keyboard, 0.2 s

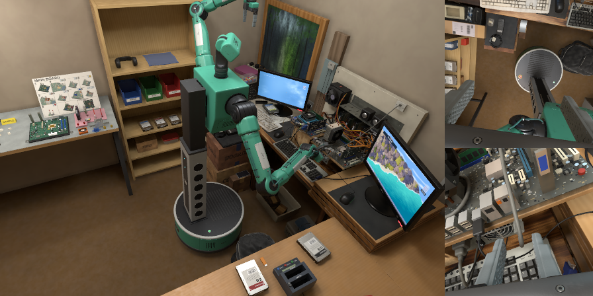R 697 1124 1311, 72 58 39, 34 19 -92, 34. L 194 482 1864, 0 100 0, 43 0 -90, 110. Base. Camera 2068, 3 64 77, 100 -5 0

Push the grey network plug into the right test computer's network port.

R> d10 f7 w5
